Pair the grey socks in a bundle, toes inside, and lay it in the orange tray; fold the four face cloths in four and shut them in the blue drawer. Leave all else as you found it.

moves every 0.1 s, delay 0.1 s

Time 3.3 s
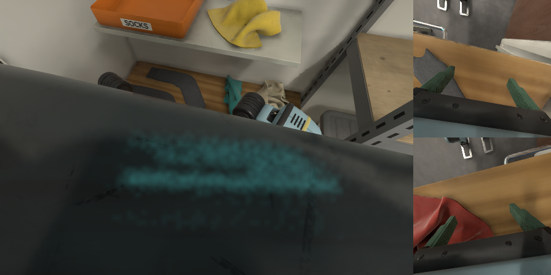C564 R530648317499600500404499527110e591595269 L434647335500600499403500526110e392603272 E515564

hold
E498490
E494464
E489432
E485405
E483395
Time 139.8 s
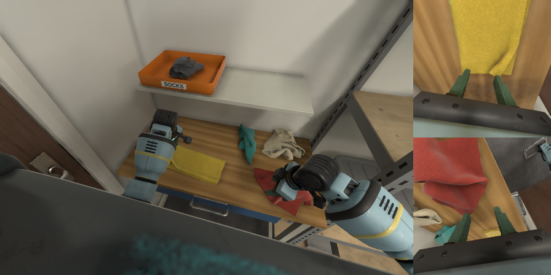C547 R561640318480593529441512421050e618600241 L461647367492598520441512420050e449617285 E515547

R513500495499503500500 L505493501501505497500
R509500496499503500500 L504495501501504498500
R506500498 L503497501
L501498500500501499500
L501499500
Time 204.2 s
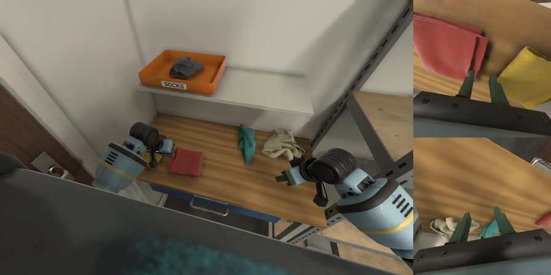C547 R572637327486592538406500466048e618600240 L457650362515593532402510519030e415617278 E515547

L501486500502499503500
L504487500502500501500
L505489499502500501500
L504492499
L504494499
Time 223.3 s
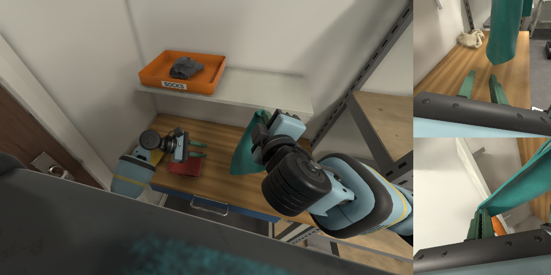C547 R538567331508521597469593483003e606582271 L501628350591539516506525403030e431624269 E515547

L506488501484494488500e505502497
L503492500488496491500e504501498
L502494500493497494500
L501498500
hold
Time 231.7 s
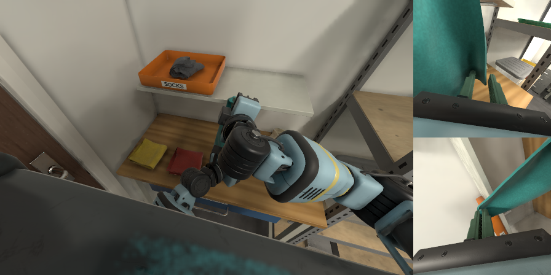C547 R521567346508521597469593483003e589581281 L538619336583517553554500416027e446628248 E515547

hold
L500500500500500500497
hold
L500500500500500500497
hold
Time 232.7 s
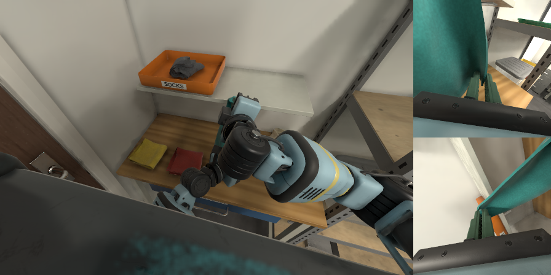C547 R521567346508521597469593483003e589581281 L538619336583517553554500416012e446628248 E515547

hold
L500500500500500500497
hold
hold
hold
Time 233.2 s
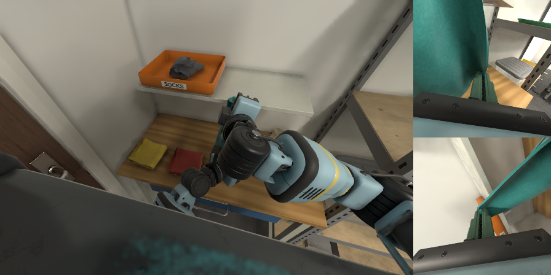C547 R521567346508521597469593483003e589581281 L538619336583517553554500416003e446628248 E515547

hold
hold
hold
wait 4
L500500500500500500497
hold
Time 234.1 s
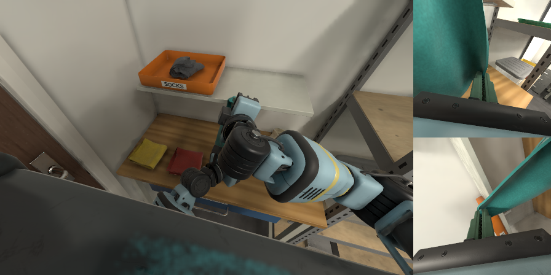C547 R521567346508521597469593483003e589581281 L538619336583517553554500416003e446628248 E515547

hold
L500500500500500500504
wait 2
R502500499500500502500 L498500499500499501500
R504500499500501505500 L495500499499499501500
R507500499499501509500 L491499498499498501500e496500496
R508500498499502512500 L488499498499497502500e493501495
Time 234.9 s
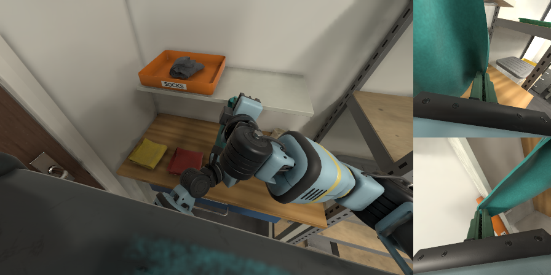C547 R523567345508521597463591483003e590582280 L536619335582518554555500417003e446628247 E515547

R510501497498503514500e505508494 L487499497498497502500
R511502497498503515500e505509493 L487499497498497503500
R510500498499503516500e504510491 L488498497498497503500e498500492
R510501498498503516500 L488499498498497502500e495500495
R510501498498503516500 L489498500498497502500e496500497
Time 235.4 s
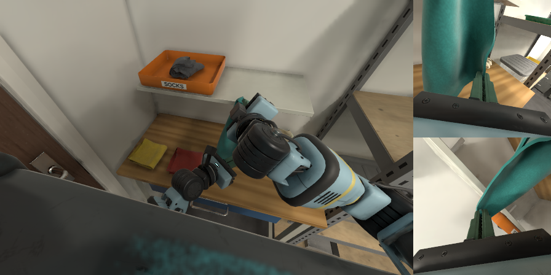C547 R528568344506527596439577482003e593588276 L529618334578524558560500420003e443628243 E515547

R509502498498503516500 L490498500499497503500e498500498
R508500497499502514500 L492498501502498506500e502500498
R508501497498502512500 L494498502506500510500e503500500
R508501497498502511500 L495497502508501512500e503500502
R507501498498501510500 L495497502509502513500e500500505
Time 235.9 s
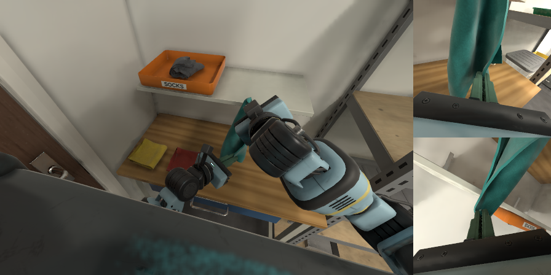C547 R533568343503532595420557483003e594593271 L525617334573530561561511422003e443628243 E515547

R507502498498501510500 L495497502509503513500
R507502498498501510500 L495495502509503513500
R507502498498501510500 L496496502509503513500
R507502497498501510500 L496497502510503513500
R507502497498501510500 L496495502510503513500
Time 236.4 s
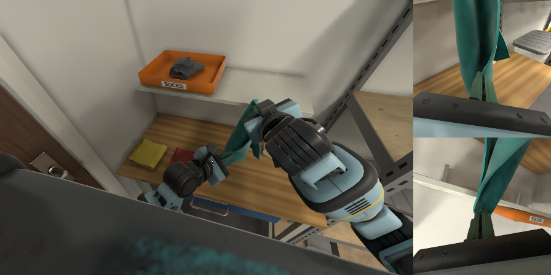C547 R537569341498536593410540483003e595597267 L522615335568537563550539423003e441628248 E515547

R506503498498501510500 L496495502509502514500
R506503498498501510500 L496495502509502514500
R506503498498501510500 L497495502509503513500e492498515
R506502498498501510500 L497495502509503513500
R506503498498501510500 L496495503510503513500
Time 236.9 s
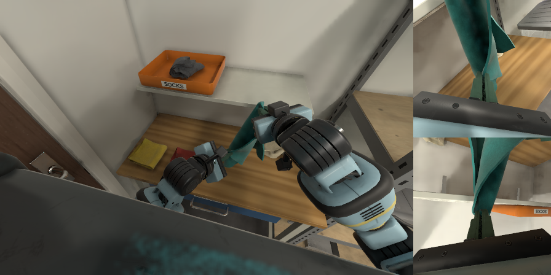C547 R540571340492539592404521483003e596601263 L520612337561542567533563430003e438628255 E515547

R506503498498501510500 L496495502510503513500
R506503498498502510500 L496494502509503513500
R506503497498502510500 L496494502509503513500
R506503497498501510500 L495494502509502513500e494497514
R506503498497501512500 L495495501507501511500
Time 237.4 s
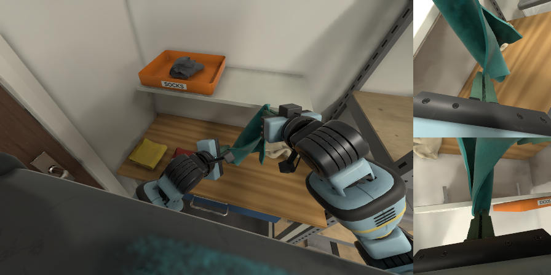C547 R544573339487540591401502485003e597605258 L518609338554545571512580441003e435626262 E515547

R506504498496502513500 L495494502504500508500
R506504497495503514500 L495494502502498506500
R506505496495503515500 L495494502501497505500
R506505496495504515500 L495494501501497505500
R506505497494504515500 L495494501500497504500
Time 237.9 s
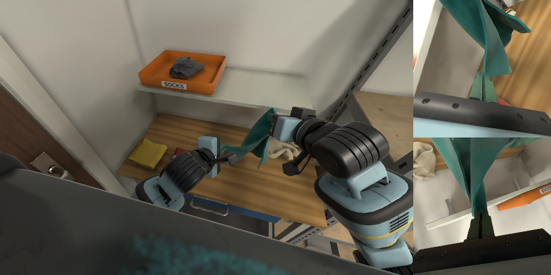C547 R547575337480544588404475491003e594609253 L515606339546547575502584446003e437625265 E515547

R506506497494503515500 L495493501500497504500
R506507496495503515500 L495494502500497504500
R506506496495503515500 L495494501500497504500
R506505496494503515500 L495494501501497505500
R506506496494504515500e496506491 L495493501501497505500
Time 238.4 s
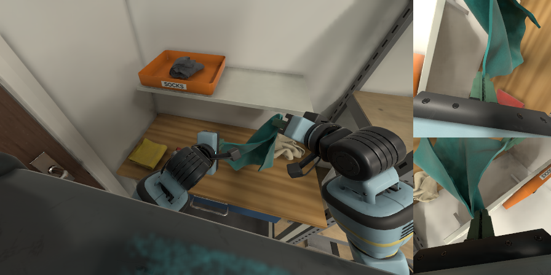C547 R551578335472546584414448501003e591614249 L512602339538550578498584446003e441625268 E515547

R505507496495504515500e495507490 L495494501500497504500
R504506496495503515500 L495494501500497504500
R503506497494503515500 L494494502500497504500e503497510
R503505497494503515500 L495493502500498504500
R503506497494504515500 L495494502500498504500
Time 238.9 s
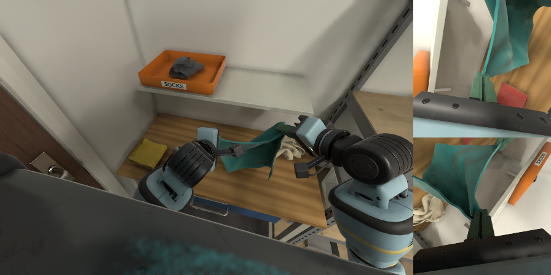C547 R553581333464547581433427513003e587617244 L509599340529552580495584447003e443623273 E515547

R503506497493504514500 L495494501500498504500
R503506496492504513500 L495494500500498504500
R502506496492504514500 L496494501500498504500
R502506497492504514500 L496495501499498503500
R502506497492504513500 L496495501499499503500
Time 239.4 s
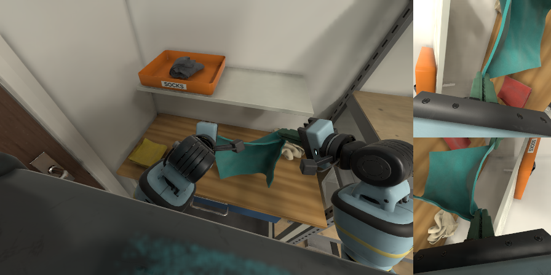C547 R555585331457547577457414528003e582620242 L507595340522555581490584446003e446621276 E515547

R502506497492504513500 L495494502499499503500
R501506497492504514500 L495495502499498503500
R501506497492504514500 L496495501499498503500
R501506497492504513500 L496495501500498504500
R501506497492504513500 L496494501500499504500
